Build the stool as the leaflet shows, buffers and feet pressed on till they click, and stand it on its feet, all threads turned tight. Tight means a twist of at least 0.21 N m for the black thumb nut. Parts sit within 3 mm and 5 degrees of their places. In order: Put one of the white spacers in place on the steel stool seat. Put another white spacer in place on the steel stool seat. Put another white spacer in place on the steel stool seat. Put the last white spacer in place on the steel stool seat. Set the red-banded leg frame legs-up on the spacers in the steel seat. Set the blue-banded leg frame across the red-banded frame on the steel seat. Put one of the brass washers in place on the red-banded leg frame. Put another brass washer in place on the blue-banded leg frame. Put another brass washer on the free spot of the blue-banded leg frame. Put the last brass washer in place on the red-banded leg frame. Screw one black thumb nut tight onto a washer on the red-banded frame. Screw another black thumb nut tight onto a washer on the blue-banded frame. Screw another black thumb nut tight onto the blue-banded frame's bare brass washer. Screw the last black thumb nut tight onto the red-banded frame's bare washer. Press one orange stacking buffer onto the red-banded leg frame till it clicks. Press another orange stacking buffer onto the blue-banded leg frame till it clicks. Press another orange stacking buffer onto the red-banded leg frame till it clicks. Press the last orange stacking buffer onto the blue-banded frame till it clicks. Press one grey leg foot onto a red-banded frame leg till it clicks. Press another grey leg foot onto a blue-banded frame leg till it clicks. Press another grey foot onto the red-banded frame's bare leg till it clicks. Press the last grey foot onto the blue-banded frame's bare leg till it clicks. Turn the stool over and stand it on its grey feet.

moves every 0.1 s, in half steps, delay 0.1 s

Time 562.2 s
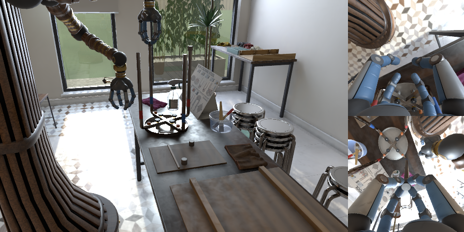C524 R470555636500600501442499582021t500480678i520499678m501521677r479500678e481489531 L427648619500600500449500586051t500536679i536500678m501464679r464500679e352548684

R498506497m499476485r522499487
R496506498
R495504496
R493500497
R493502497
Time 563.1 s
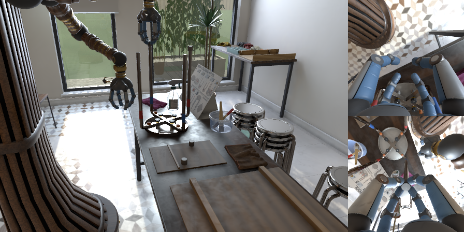C524 R469555636500600500442500582021t500480678i520499678m500520677r479499678e481489532 L427648619500600500449500586051t500536679i536500678m501464679r464500679e352548684

R500496500
R500498500
R497502500
R498506497
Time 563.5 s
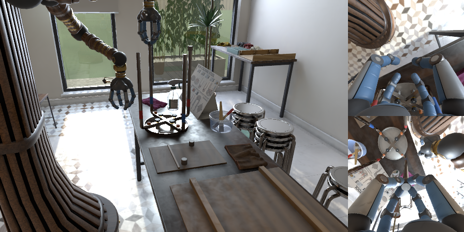C524 R469555637500600500442500582021t500480678i520499678m500520677r479499678e480489532 L427648619500600500449500586051t500536679i536500678m501464679r464500679e352548684

hold
R499506496
R500504497t500516490i477501486m499477486
R503502498
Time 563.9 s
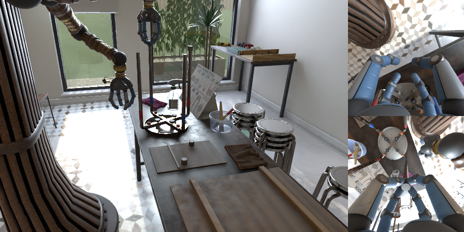C524 R469555637500600501442500582021t500480678i520499677m500520677r479499678e480489532 L427648619500600500449500586051t500536679i536500678m501464679r464500679e352548684

hold
R502500496
R504498495
R503500493
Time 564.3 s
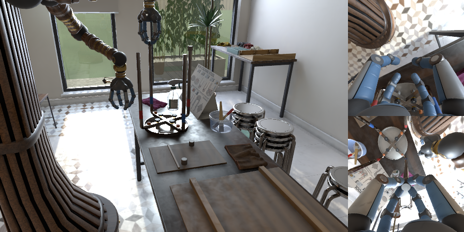C524 R470555637500600500442500582021t500480677i520499677m500521677r479499678e481489532 L427648619500600500449500586051t500536679i536500678m501464679r464500679e352548684

R503498493
hold
R496500495
R495502496
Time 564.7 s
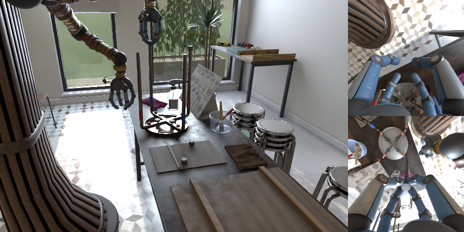C524 R470555636500600501442499582021t500480677i520499677m500521677r479499678e481489532 L427648619500600500449500586051t500536679i536500678m501464679r464500679e352548684

R496504495
R498506497
R496506498
R495504496
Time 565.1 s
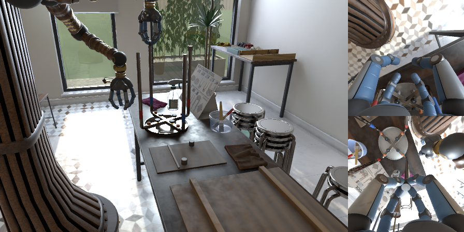C524 R470555636500600501442499582021t500480677i520499677m500520677r479499678e481489532 L427648619500600500449500586051t500536679i536500678m501464679r464500679e352548684

R496500495
R498502497
R498504497
hold
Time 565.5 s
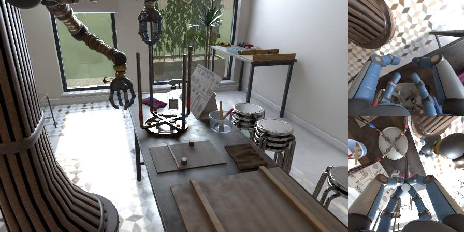C524 R470555636500600501442499582021t500480677i520499677m500520677r479499678e481489532 L427648619500600500449500586051t500536679i536500678m501464679r464500679e352548684

R496506495
hold
R496504495
R495502494
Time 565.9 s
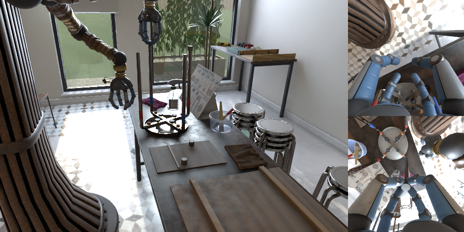C524 R470555636500600501442499582021t500480677i520499677m500521677r479499678e481489532 L427648619500600500449500586051t500536679i536500678m501464679r464500679e352548684

R496504495
hold
Rt500516491i478500487r523501486
R498506497
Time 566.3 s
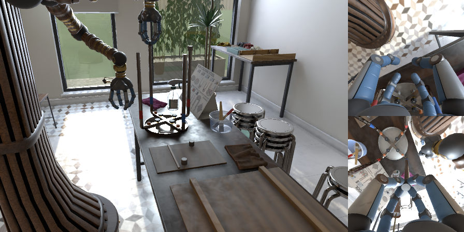C524 R470555636500600501442499582021t500480677i520499677m500521677r479499678e481490531 L427648619500600500449500586051t500536679i536500678m501464679r464500679e352548684

R496506495
R494504492
R495502496
R497504500
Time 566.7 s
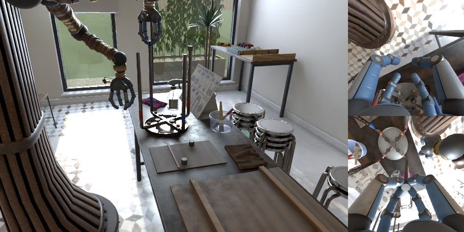C524 R470555636500600501442499582021t500480677i520499677m500521677r479499678e481490531 L427648619500600500449500586051t500536679i536500678m501464679r464500679e352548684

hold
hold
R498506497
R495506496
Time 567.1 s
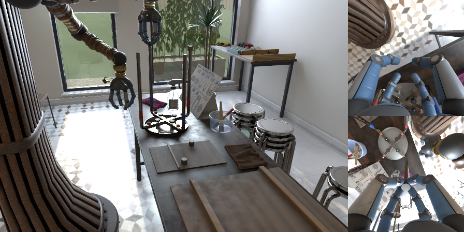C524 R470555636500600501442499582021t500480677i520499677m500520677r479500678e481490532 L427648618500600500449500586051t500536679i536500678m501464679r464500679e352548684

R492502496
R495502496
R498504497
hold
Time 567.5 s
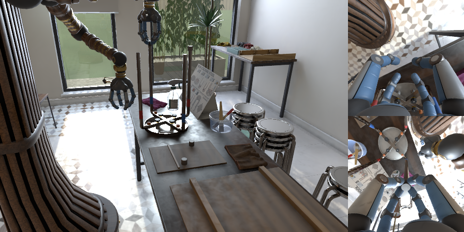C524 R469555636500600501442500582021t500480677i520499677m500521677r479500678e481490532 L427648619500600500449500586051t500536679i536500678m501464679r464500679e352548684

R498506497
R498508497
R496506495
R495502496t499516491i479501488m500477487r524499487
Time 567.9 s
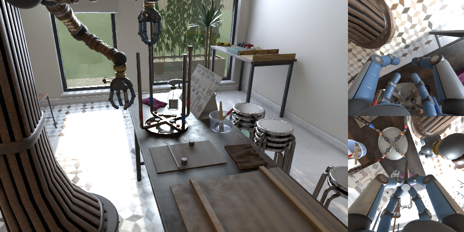C524 R469555636500600501442499582021t500480677i520499677m500521677r479500678e481490532 L427648619500600500449500586051t500536679i536500678m501464679r464500679e352548684

R496504498
hold
hold
R495506496
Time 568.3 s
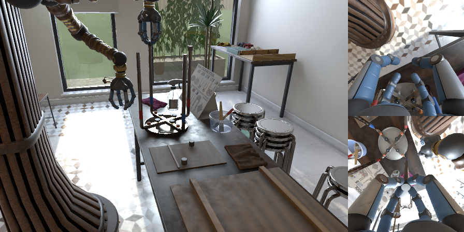C524 R469555636500600500442500582021t500480677i520499677m500521677r479499678e481490532 L427648619500600500449500586051t500536679i536500678m501464679r464500679e352548684

hold
R493502497
R496502498
hold
R498504497
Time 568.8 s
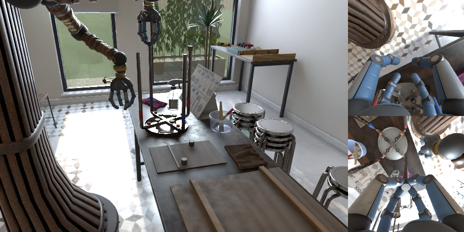C524 R469555636500600500442500582021t500480677i520499677m500521677r479499678e481490532 L427648619500600500449500586051t500536679i536500678m501464679r464500679e352548684

hold
R498506497
hold
R498506497
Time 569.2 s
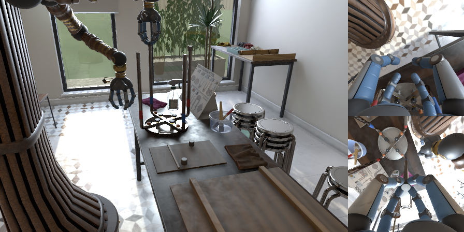C524 R469556636500600500442500582021t500480677i520499677m500521677r479499678e481490532 L427647619500600500449500586051t500536679i536500678m501464679r464500679e352548684

Rt499516491m499477486r524500485
R498506497497500500500
hold
R498504497
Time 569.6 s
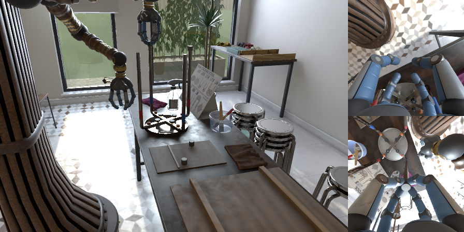C524 R469556636500600499442501582021t500480677i520499677m500521677r479500678e480490533 L427648618500600500449500586051t500536679i536500678m501464679r464500679e352548684

R499498498
R497498500
R496500498
R498502497
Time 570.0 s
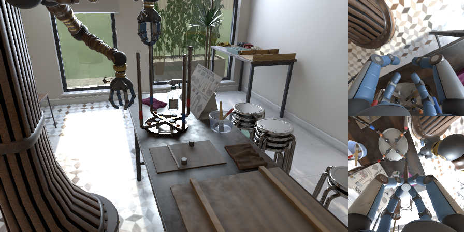C524 R469556636500600499442501582021t500480677i520499677m501521677r480500678e480490533 L427648619500600500449500586051t500536679i536500678m501464679r464500679e352548684

R498504497
hold
R497504500
R498500501
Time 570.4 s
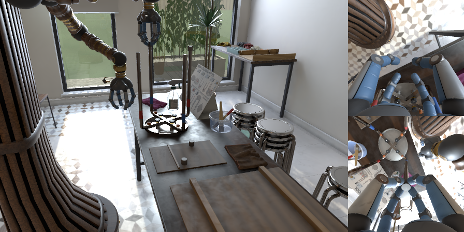C524 R469557636500600499442501582021t500480677i520499677m501521677r480500678e480491533 L427648619500600500449500586051t500536679i536500678m501464679r464500679e352548684

R498496501
R499496498500500500500
R498500497
R498504497499500498500
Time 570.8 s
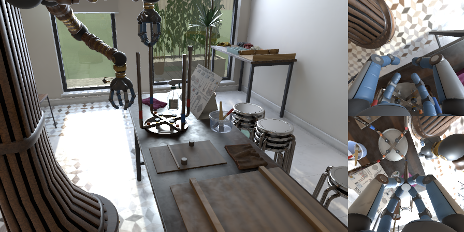C524 R469557636500600498442501582021t500480677i520499677m501521677r480500678e480491533 L427648619500600500449500586051t500536679i536500678m501464679r464500679e352548684

R499506496
R498504497
R498504497
R498504497
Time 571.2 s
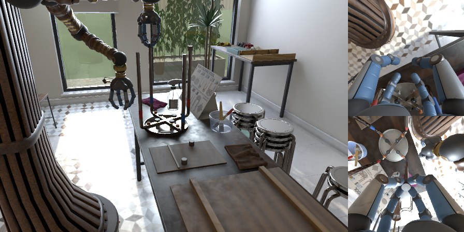C524 R469558636501600498442502582021t500480677i520499677m501521677r480500678e480491533 L427648619500600500449500586051t500536679i536500678m501464679r464500679e352548684

R498506497t499516491m497477486r524499486
R498506497
R499504496
R499504496
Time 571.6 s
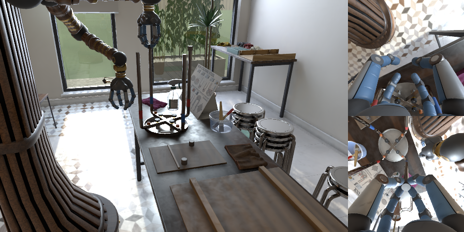C524 R469560636501600498442502582021t500480677i520499677m500521677r480499678e480492533 L427648619500600500449500586051t500536679i536500678m501464679r464500679e352548684

R498506497
R498506497
R498508497
R499508496502500499500
R499506496
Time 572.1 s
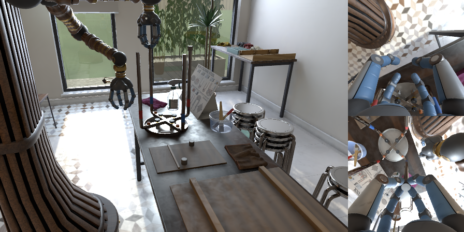C524 R469560636501600498442502582021t500480677i520499677m500520677r480499678e480493533 L427648618500600500449500586051t500536679i536500678m501464679r464500679e352548684

R499506496502500499500
R498506497502500499500
R498498497
Rt499517490i479501488m499478487
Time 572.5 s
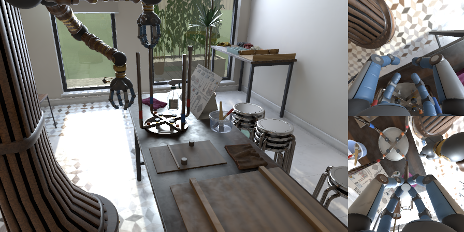C524 R469560636502600500442501582021t500480677i520499677m500520677r480499678e481493532 L427648619500600500449500586051t500536679i536500678m501464679r464500679e352548684

hold
hold
hold
R499506496
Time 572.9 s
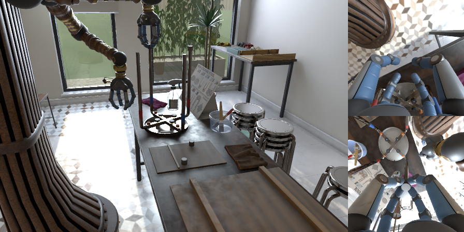C524 R469560636502600500442501582021t500480678i520499677m500520677r480499678e481493532 L427648619500600500449500586051t500536679i536500678m501464679r464500679e352548684

R500510497501498502500t499522487i471501482m499470481r532500479
R499516496500498503500t499523485i469500480m499468479r533500477
R498520497t499524485
R499526498498498501500t500523486i467501477m500468478r534501477
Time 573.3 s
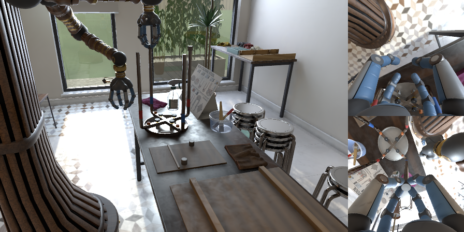C524 R469560636501600500442500581020t500480677i520499677m500520677r480500677e481494532 L427647618500600500449500586051t500536679i536500678m501464679r464500679e352548683

R498530497
hold
hold
R500520497
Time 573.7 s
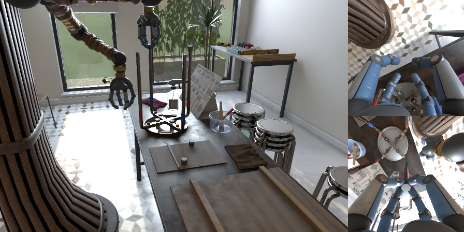C524 R469561636501600500441500581020t500480677i520499677m500520676r480500677e481494532 L427648618500600500449500586051t500536679i536500678m501464679r464500679e352548683

R499512496
R498506497501500502500
R498500497
hold
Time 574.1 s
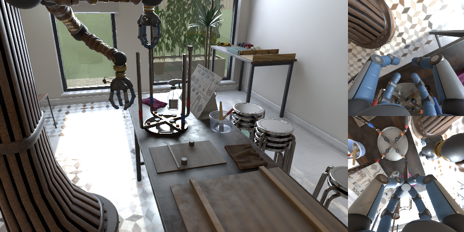C524 R469560636500600500441500581020t500480677i520499677m501520676r480500677e481494532 L427648619500600500449500586051t500536679i536500678m501464679r464500679e352548684

R498500497500498500500
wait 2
Rt500517490i474501484m499475485r526500484
Rt500506497i491500496m500491496r509500496
Rt500499500i501500500m500501500r499500500
R498498497t500499500
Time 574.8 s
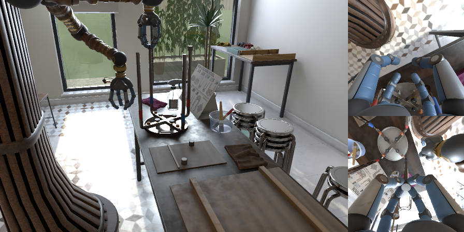C524 R469560636500600500441500580022t500479678i521499678m501521677r479499678e481494532 L427647619500600500449500586051t500536679i536500678m501464679r464500679e352548684

R498478497t500499499i501500499m500501499r499500499
R501454494t500498499i501500499m500502499r499500499e496472505 Le504500499
R508434480t500495500i504500500m500505500r495500500e504462495
R516430461t500494501i506501501m500505501r494500501e516468474
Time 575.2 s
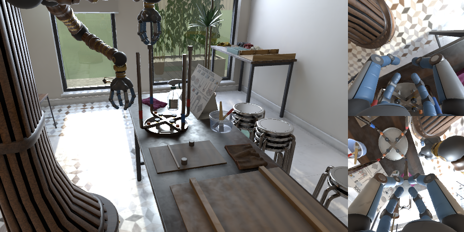C524 R470552634500600500440500580029t500475677i524499677m501524677r476499677e482489530 L427648619500600500449500586051t500536679i536500678m501464679r464500679e352548684

R532444435m499505502r494500501e530478449
R547462415500502500500t500498501i503501501e537480429
R551478407i502500501e537492422
R551480407r499501501e534498421
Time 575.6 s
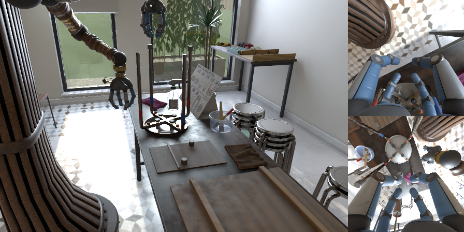C524 R479542618500600501441500581038t500471679i529500678m500529678r471499678e490484514 L427648618500600500449500586051t500536679i536500678m501464679r464500679e352548684

R549482408e530498419
R548486406i501500500e526498420
R548486406e522500418
R550490405498502501500e518500416
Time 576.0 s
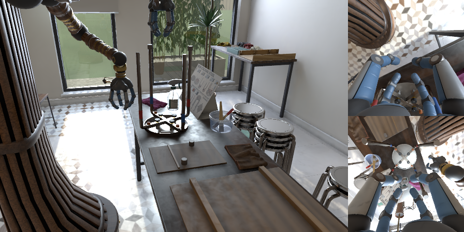C524 R490539600500600501441500581038t500471679i529500679m500529678r470500679e496484499 L427648619500600500449500586051t500536679i536500678m501464679r464500679e352548684

R553500405e515506418
R553508405t500499500e511512416
R549518408e507516421
R547530412e504522423
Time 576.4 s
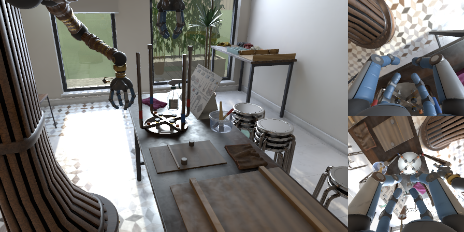C524 R503541577500600500442500581039t500470679i530500679m500529678r470500679e500486473 L427648618500600500449500586051t500536679i536500678m501464679r464500679e351548684

R546542417e501532430
R543556422e498534432
R539568430
R534576438
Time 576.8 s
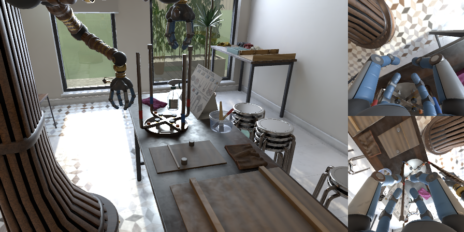C524 R512551562500600500442500581039t500470679i530500679m500529678r470500679e500491461 L427648618500600500449500586051t500536679i536500678m501464679r464500679e351547684

R530584446
R526590454500498500500e492550464
R520594463e491548474
R518598467e490552480
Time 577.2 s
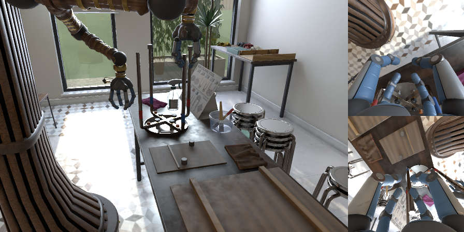C524 R520574550499600500441499581039t500470679i530500679m500529678r470500679e497504448 L427647619500600500449500586051t500536679i536500678m501464679r464500679e351547684

R516600471e491552487
R514600475e490550490
R512600479500498497500e489552495
R512600482e488554501
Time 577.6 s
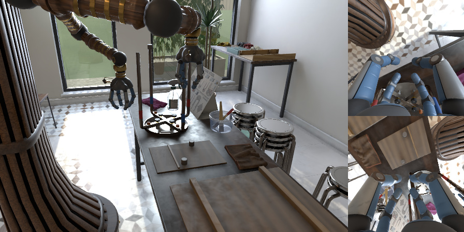C524 R523597545499600500440500580039t500470679i530500679m500529678r470500679e495516445 L427648619500600500449500586051t500536679i536500678m501464679r464500679e351547684

R511600485e488552504
R509602486e489552508
R507602490e488554514
R507604493e487554519
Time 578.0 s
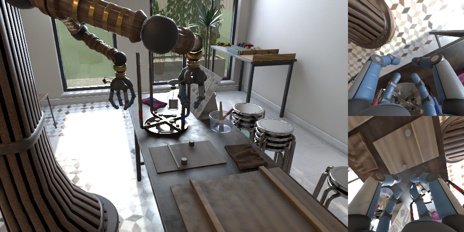C524 R526620543499600500440500580039t500470679i530500679m500529678r470500679e492528447 L427648619500600500449500586051t500536679i536500678m501464679r464500679e351548684

R505604496e486552525
R503602500e485552531
R502598503e485552533
R504592505e484548536
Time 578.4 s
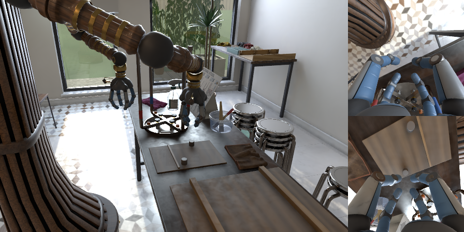C524 R527641543499600500440500580039t500470679i530500679m500529678r470500679e490536451 L427648619500600500449500586051t500536679i536500678m501464679r464500679e351547684

R501574504
R500550503
R498524501
hold
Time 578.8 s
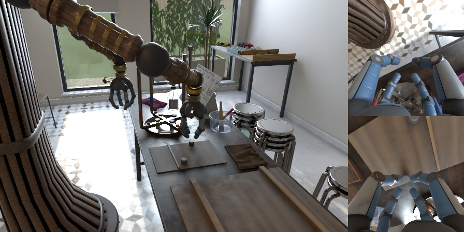C524 R528656544499600500440500580039t500470679i530500679m500529678r470500679e486546457 L427648619500600500449500586051t500536679i536500678m501464679r464500679e351547684

hold
R499498498
hold
R499508498
R500524497
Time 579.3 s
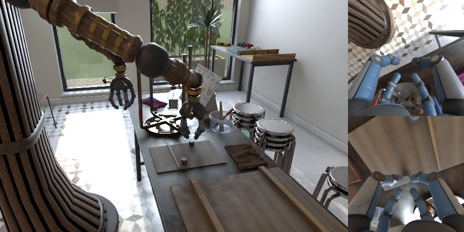C524 R528657544500600500440500580039t500470679i530500679m500529678r470500679e486546457 L427648619500600500449500586051t500536679i536500678m501464679r464500679e351547684

R500536497
R499536498
R499530498
R499520498
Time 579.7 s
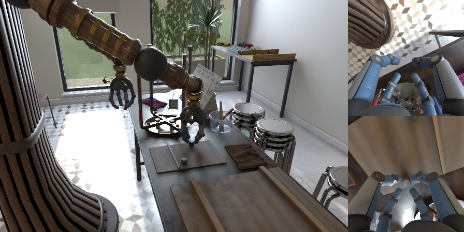C524 R528664544500600500440500580039t500470679i530500679m500529678r470500679e484550460 L427648619500600500449500586051t500536679i536500678m501464679r464500679e351547684

R499512498
hold
hold
hold
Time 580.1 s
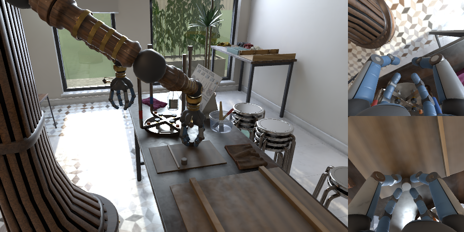C524 R528667544500600500440500580039t500470679i530500679m500529678r470500679e484551461 L427648619500600500449500586051t500536679i536500678m501464679r464500679e351547684

hold
Rt500503500i498500500m500498501r504500500
R498496497t500509500i492500500m500493501r509500500
Rt500512500i488500500m500489500r511500500e505494506
R499500498t500505498i492500497m500492496r508500496
Rt500501499i498500499m500498499r503500499
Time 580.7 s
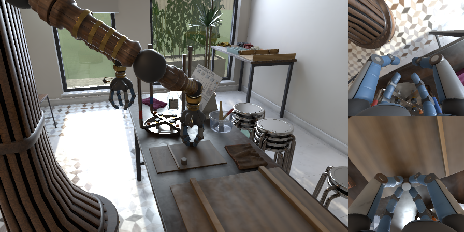C524 R528667544500600500440500580026t500478679i524500679m500523680r477500680e484550461 L427648619500600500449500586051t500536679i536500678m501464679r464500679e351547684

Rt500507497i492500496m500491496r509500496
Rt500514494i482501491m500482491r518500491
Rt500519490i473501485m500472484r527500484
hold
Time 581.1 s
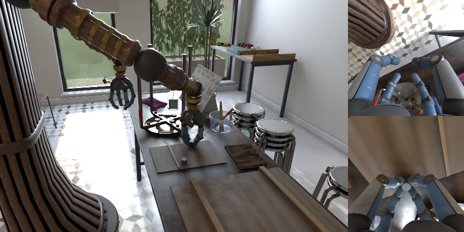C524 R528667544500600500440500580022t500480679i522500678m500522679r480500679e484550461 L427648619500600500449500586051t500536679i536500678m501464679r464500679e351547684

hold
R498498497
hold
hold
R498488497
